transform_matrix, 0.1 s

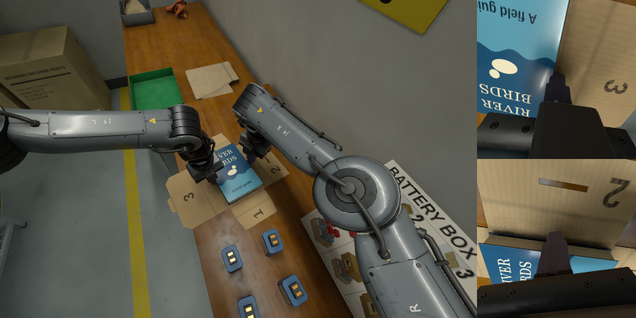R 607 24 915, -7 8 -99, -51 -86 -3, 0. L 513 144 913, 8 -9 -99, -65 75 -12, 0. Base. Head 9 57. Camera 229 11 1497, 54 8 -84, 15 -99 0
right matrix: 0.859 -0.508 -0.065 0.607 -0.504 -0.860 0.078 0.024 -0.095 -0.034 -0.995 0.915; gripper: 0.000
left matrix: -0.759 -0.647 0.079 0.513 -0.652 0.753 -0.090 0.144 -0.002 -0.120 -0.993 0.913; gripper: 0.000
base: 0.000 0.000 0.000
head: 0.155 0.989

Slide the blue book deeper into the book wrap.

right matrix: 0.864 -0.496 -0.090 0.600 -0.487 -0.867 0.105 0.036 -0.130 -0.046 -0.990 0.908
left matrix: -0.759 -0.642 0.106 0.520 -0.651 0.749 -0.124 0.135 0.000 -0.163 -0.987 0.913
